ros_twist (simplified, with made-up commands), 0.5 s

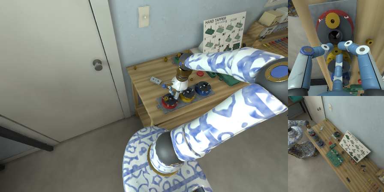R 333 -212 79, 1 -1 -100, 82 -57 1, 18, tips 0 -15 145, 15 5 145, -12 17 146. Base. Head -22 55. Camera 8 124 675, 53 -21 -82, -37 -93 0

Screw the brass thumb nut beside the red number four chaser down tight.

twist: {linear: {x: 0.004, y: 0.003, z: 0.001}, angular: {x: 0.01, y: -0.02, z: -2.09}}
gripper: {position: 0.004}
thumb: {thumb_x: 0.000, thumb_y: -0.006, thumb_z: 0.002}
index: {index_x: 0.005, index_y: -0.006, index_z: 0.000}
middle: {middle_x: -0.002, middle_y: 0.012, middle_z: 0.003}
cmd_vel: {linear: {x: 0.000, y: 0.000}, angular: {z: 0.000}}
head: {pan: 0.00, tilt: 0.00}
